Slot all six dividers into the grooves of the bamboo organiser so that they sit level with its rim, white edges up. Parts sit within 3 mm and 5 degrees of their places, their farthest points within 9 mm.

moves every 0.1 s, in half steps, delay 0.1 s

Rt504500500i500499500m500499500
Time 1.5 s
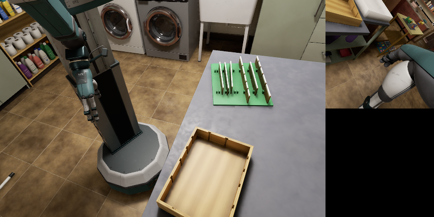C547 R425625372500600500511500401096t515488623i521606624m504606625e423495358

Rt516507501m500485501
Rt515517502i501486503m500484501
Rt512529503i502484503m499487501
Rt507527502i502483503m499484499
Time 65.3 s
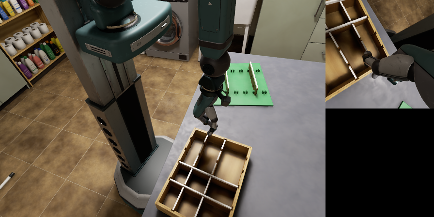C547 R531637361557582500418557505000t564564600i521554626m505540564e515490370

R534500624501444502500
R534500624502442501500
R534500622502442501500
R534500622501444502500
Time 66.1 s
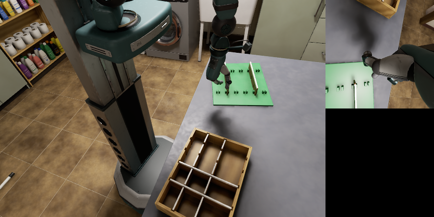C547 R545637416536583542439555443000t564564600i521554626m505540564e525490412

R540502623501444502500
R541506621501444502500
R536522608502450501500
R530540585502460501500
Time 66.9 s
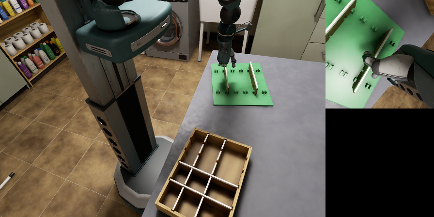C547 R554646449509583555473555421000t564564600i521554625m505540564e527503434

hold
hold
Rt493505500
Rt490506500
Rt491504500
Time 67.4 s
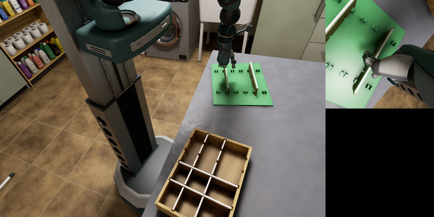C547 R554647449509583555473555421000t560567601i521554625m505540564e528503434

Rt496501501
Rt498500500
hold
hold
Rt499501499
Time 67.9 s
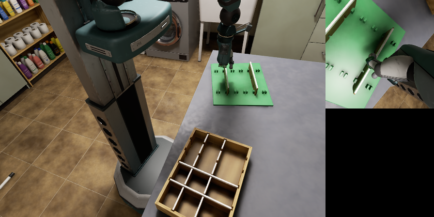C547 R554647449510583555473555421000t552570599i521554625m505540564e528503434

Rt499501498
Rt499501498
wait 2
R498520501
R498538501
R498544501500498500500
R500538500
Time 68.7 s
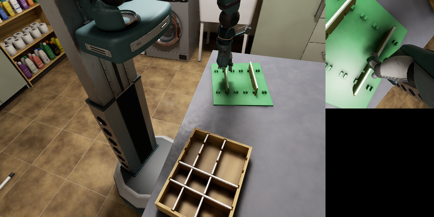C547 R554652449509583555473555421000t552571598i521554625m505540564e530508435

R505528497500500500500
R510518494
R509508496
hold
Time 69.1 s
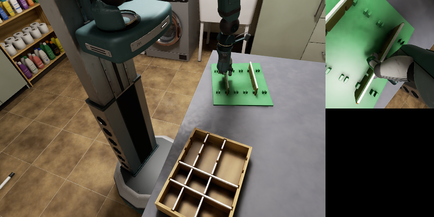C547 R555657448509583555473555421000t552571598i521554625m505540564e532513435

hold
hold
Rt488506497
hold
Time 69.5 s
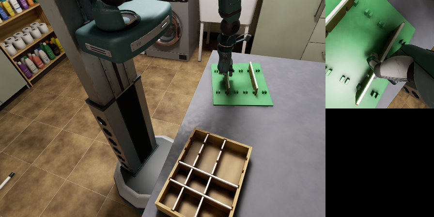C547 R555657448509583555473555421000t551571598i521554625m505540564e532513435

Rt489505498
Rt491504497
R500500500t489503498
Rt488503498
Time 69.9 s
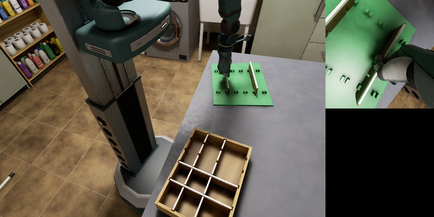C547 R555657448509583555473555421000t539575597i521555626m505540564e532513435

Rt488502498i501498499
Rt488502499i502498499
Rt488501499i502497499
hold
hold
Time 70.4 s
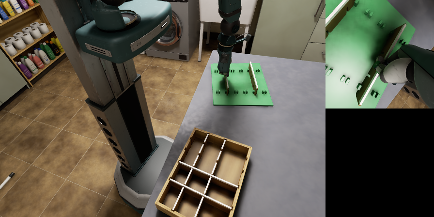C547 R555657448509583555473555421000t537574598i520555625m505540564e532513435

R500484500
R500462500
R498430499
R498406493
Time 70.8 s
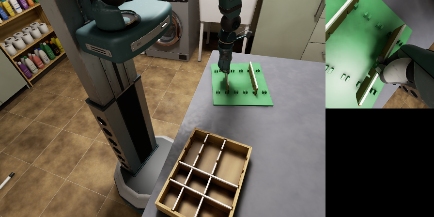C547 R555649449509583555473555421000t537574598i520554625m505540564e529505434

R490402470502492501500
R479416440504482499500
R470450408505474497500
R463482386507468498500
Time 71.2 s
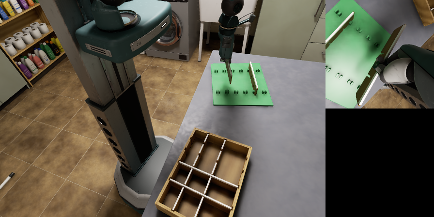C547 R551632437504581558483558420000t537574598i520554625m505540564e522489423

R457498378505464497500
R455502377505464497500
R457502380505464497500
R457500380503464497500
